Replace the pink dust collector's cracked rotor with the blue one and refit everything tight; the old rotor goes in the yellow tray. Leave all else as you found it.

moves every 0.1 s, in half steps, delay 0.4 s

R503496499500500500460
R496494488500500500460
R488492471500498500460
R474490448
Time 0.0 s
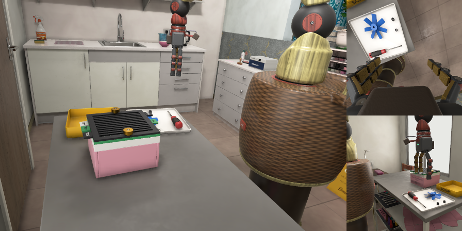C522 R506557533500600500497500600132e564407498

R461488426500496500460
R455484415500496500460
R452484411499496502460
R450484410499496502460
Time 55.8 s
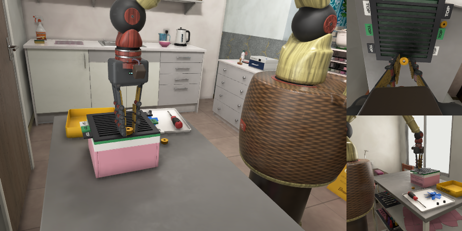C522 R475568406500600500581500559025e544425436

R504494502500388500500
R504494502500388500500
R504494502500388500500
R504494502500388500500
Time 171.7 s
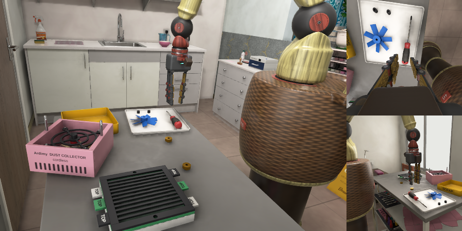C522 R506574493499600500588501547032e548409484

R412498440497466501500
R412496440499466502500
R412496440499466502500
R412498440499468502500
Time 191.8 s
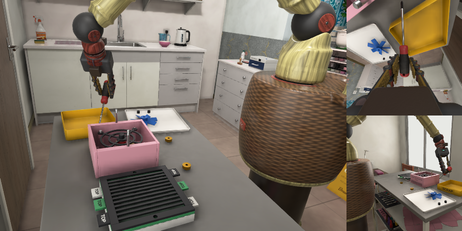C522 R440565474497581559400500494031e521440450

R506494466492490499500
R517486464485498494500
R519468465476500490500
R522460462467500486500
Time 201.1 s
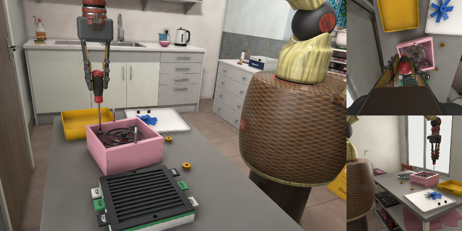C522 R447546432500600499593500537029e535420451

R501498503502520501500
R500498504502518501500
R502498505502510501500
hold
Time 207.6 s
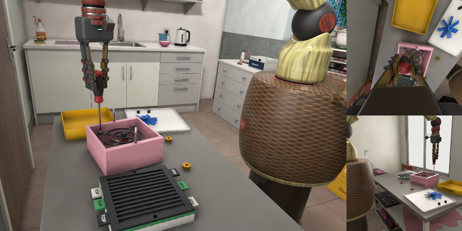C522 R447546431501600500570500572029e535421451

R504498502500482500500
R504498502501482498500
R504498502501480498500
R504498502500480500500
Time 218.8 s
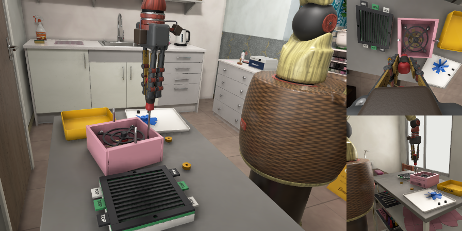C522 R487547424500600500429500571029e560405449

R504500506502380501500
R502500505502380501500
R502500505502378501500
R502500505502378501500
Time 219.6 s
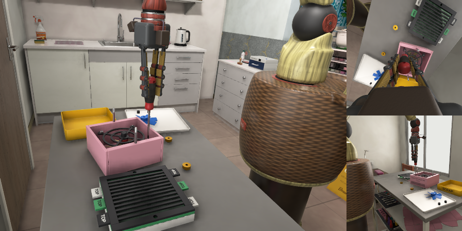C522 R487547424500600500447500415029e560405449

Re475492492
Re477492488
R502500501502500501500
hold
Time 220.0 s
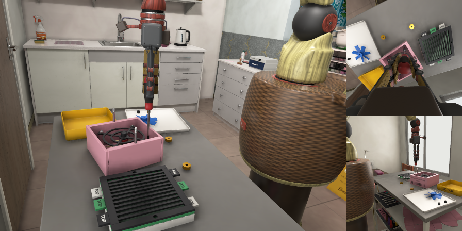C522 R487547425500600500508500400029e560405449

hold
R503492503
R503486503500508500500
R503486503500550500500
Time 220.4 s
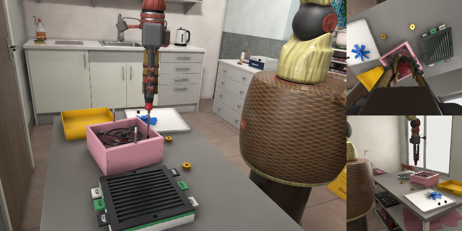C522 R487547424500600500509500400029e560405449

R504492502500594500500
R506496502500614500500
R504496500500618500500
R504496500500620500500
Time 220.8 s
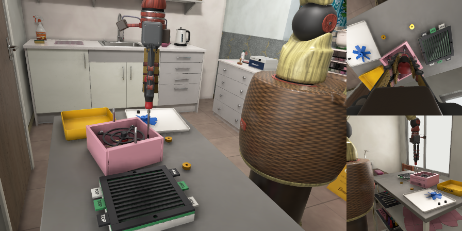C522 R487545425500600500502500400029e561405449

R503496499501620498500
R502496501501618498500
R502496501500618500500
R503496499500620500500
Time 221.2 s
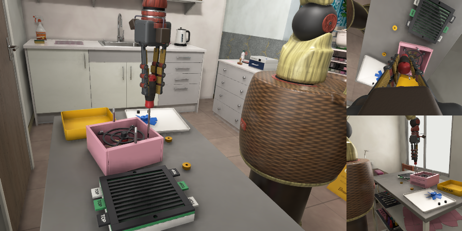C522 R487545424500600500426500433029e561404449

R503496499500620500500
R500496500500620500500
R499496502500618500500
R499498502498618499500
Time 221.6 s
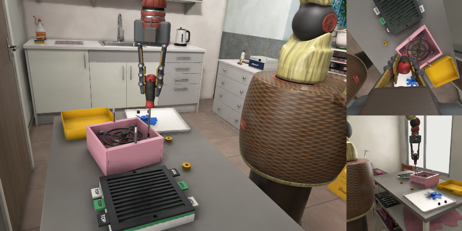C522 R487545424500600501401500516029e561405449

R499498502498620499500
R501496503500620500500
R501494503500620500500
R501496503500618500500
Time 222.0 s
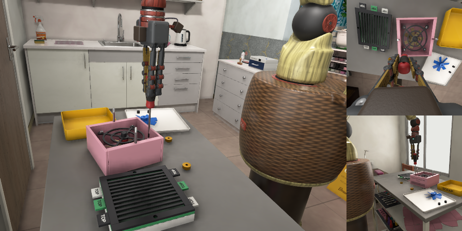C522 R487545423501600500450500587029e561405449

R500498504500618500500
R500498504500620500500
R502496505500620500500
R502496505500620500500
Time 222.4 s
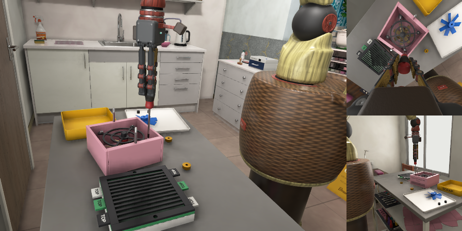C522 R487545423500600500538500593029e561405449

R502496505500610500500
R503504503500568500500
R503510503500516500500
R502508501500456500500
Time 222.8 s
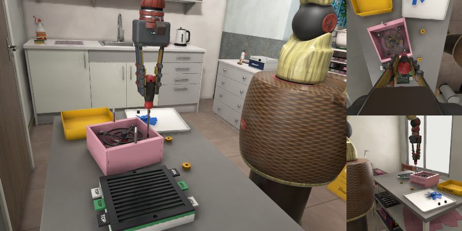C522 R486545424500600500596500528029e561405449

R502502501499406502500
R503500499499384502500
R504500500499380502500
R504500500500378500500
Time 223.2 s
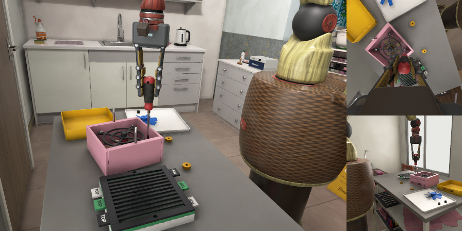C522 R486547424500600500600500494029e560406449

R504500500500378500500
R506500502500380500500
R506500502500380500500
R506500502500378500500
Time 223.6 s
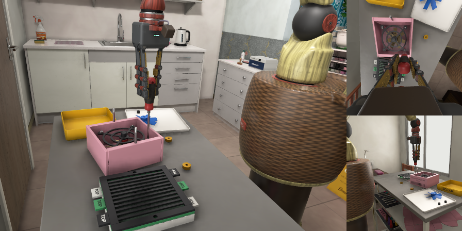C522 R486546424500600500571500570029e560406449

R506500502500378500500
R507500503500378500500
R507500505500378500500
R507500505502378501500
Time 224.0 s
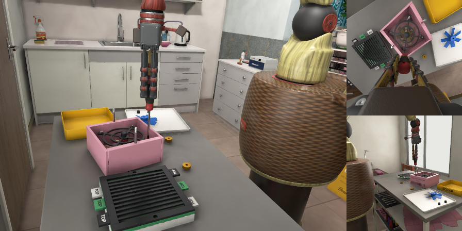C522 R487546423500600500489500599029e560406449

R505500504502380501500
R505500504502380501500
R504500506502378501500
R502500505502378501500
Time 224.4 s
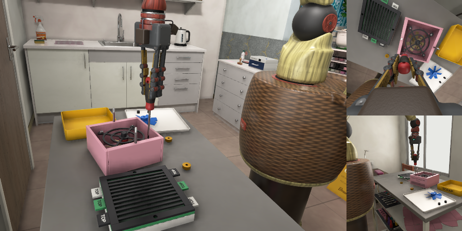C522 R487546424500600500415500553029e560406449

R502500505502380501500
R502500505502380501500
R502500505502378501500
R500500504502378501500
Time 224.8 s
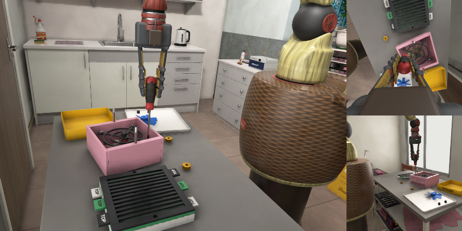C522 R487546424500600500406500467029e561405449

R500500504501386503500
R502500505501428503500
hold
hold
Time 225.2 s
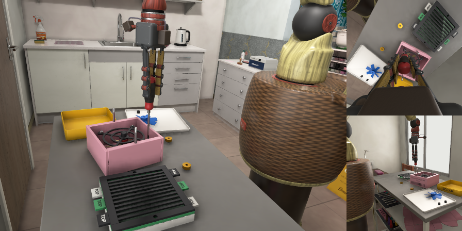C522 R487546424500600500467500406029e561406449

R501500503502498501500
hold
R501498503
R503492503
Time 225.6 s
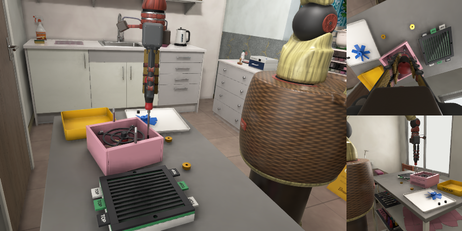C522 R487546425500600500508500400029e561405449

R503486503500508500500
R503484503500550500500
R504490502500594500500
R506496500500614500500
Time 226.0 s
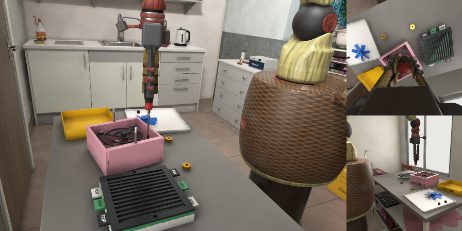C522 R487546424500600500509500400029e560406449

R504496500500618500500
R504496500500620500500
R502496501501620498500
R502496501501618498500
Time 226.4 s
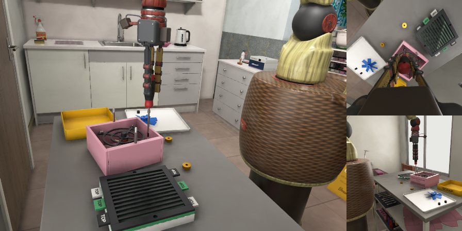C522 R487545425500600500463500407029e562405450

R502496501500618500500
R503498499500620500500
R503496499500620500500
R500496500500620500500
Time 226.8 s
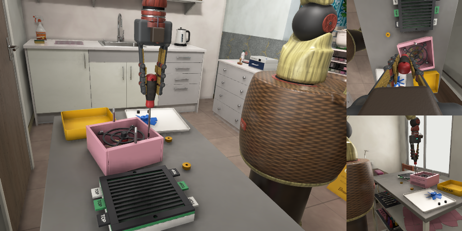C522 R487545424501600501404501471029e562405449

R499496502500618500500
R499496502500618500500
R499496502500620500500
R499496502500620500500
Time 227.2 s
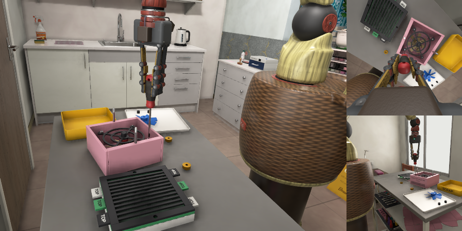C522 R487545424501600500418500557029e561405449

R501496503500620500500
R501496503500620500500
R500496504500618500500
R500496504500618500500
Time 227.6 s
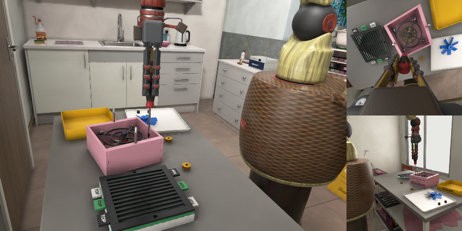C522 R487545423501600500494500600029e561405449

R500496504499620502500
R502498505499620502500
R504498506500610500500
R503504503500570500500
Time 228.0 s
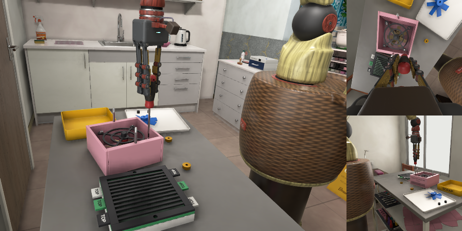C522 R486545424501600500574500567029e561405449

R502510501500518500500
R502508501500454500500
R502502501499404502500
R502500501499384502500
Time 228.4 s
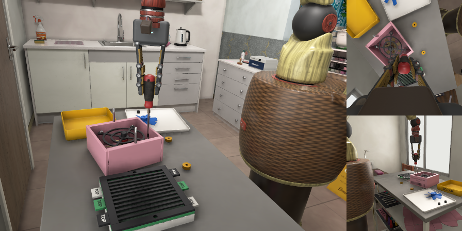C522 R486545424500600500600500491029e561405450

R504500500499380502500
R504500500500380500500
R504500500500378500500
R506500502500378500500
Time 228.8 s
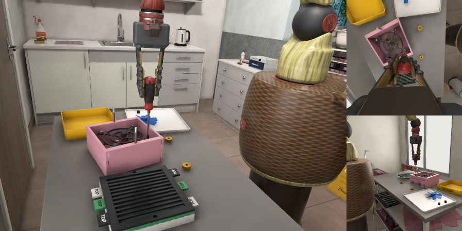C522 R486546424500600500594500533029e560406449

R506500502500380500500
R507500503500380500500
R507500503500378500500
R507500503500378500500
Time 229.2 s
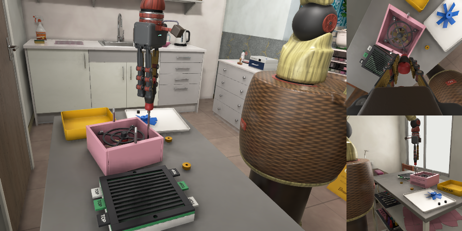C522 R486546423500600500533500594029e560406449

R505500504500378500500
R505500504500380500500
R505500504502380501500
R505498504502378501500
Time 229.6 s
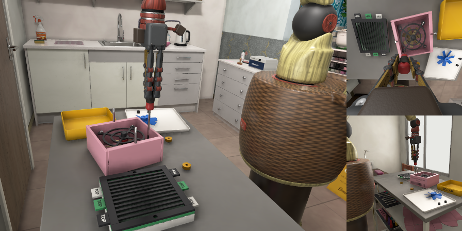C522 R487546423500600500447500585029e561406449

R504498506502378501500
R504498506502380501500
R504498506502380501500
R502498505502380501500
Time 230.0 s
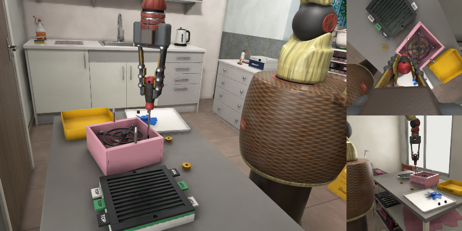C522 R487546424500600500401500512029e561406449

R502498505502382501500
R500498504502382501500
R500498504502388501500
R500498504502430501500
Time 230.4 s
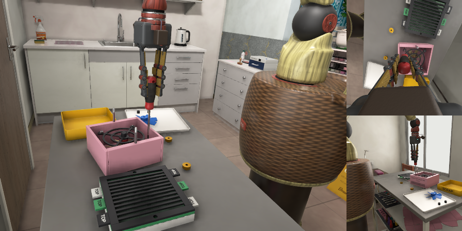C522 R487546424500600500430500429029e561406449

R503498503502476501500
R503498503
R503498503502500501500
hold
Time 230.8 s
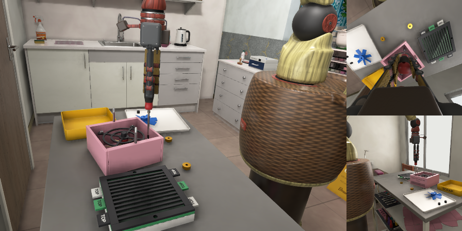C522 R487546424500600500505500400029e561406450

R501490503
R501484503502508501500
R503486503500550500500
R506492502500594500500
R504496500500616500500
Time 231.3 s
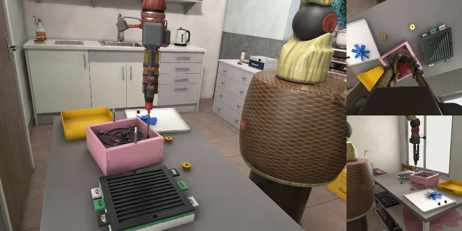C522 R487546424500600500509500400029e561406450

R503496499500620500500
R503498499500618500500
R504496500500618500500
R504496500500620500500
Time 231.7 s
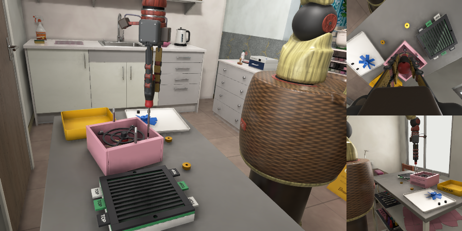C522 R487545425500600500473500404029e562405450

R502496501498620499500
R502496501498618499500
R500496500500618500500
R500496500500620500500
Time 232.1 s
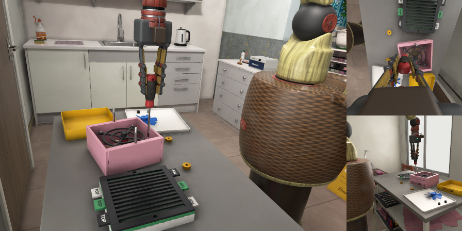C522 R487545424500600501408500461029e562405449

R500496500500620500500
R499496502500620500500
R501496503500618500500
R501498503498618499500
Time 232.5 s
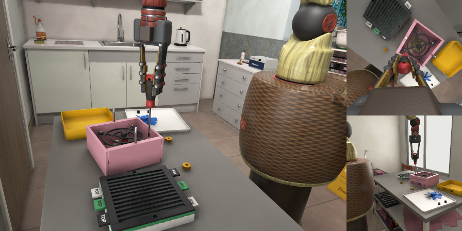C522 R487544424500600500412500547029e562405449

R501496503498620499500
R500496504500620500500
R500496504500620500500
R500496504500620500500
